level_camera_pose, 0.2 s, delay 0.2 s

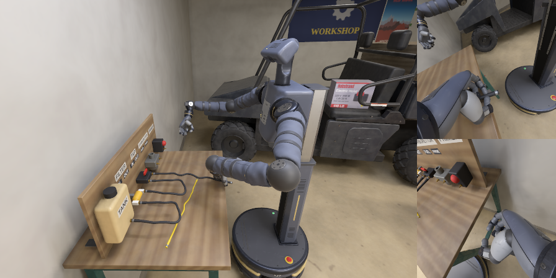R -150 579 1263, 45 64 -62, -88 42 -21, 10, tips 17 29 107, 17 65 108, 7 44 74, -10 40 66, -21 39 60. L 71 646 810, 23 97 0, -1 0 -100, 0, tips 18 -36 106, 19 -55 109, 6 -44 69, -10 -40 61, -21 -40 55. Base. Camera 655, -1 44 90, 100 2 0
R463645566545564438412542479010t500500500i500500500m500500500r500500500l500500500 L518662452523597500499500400000t500500500i500500500m500500500r500500500l500500500 B500500500

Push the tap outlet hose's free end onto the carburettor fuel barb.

R462645566545564438412542479011i500501500r500500499l500500499 L515655467535593510535497406000t501484491i503516489m500500495r500499496l500499497
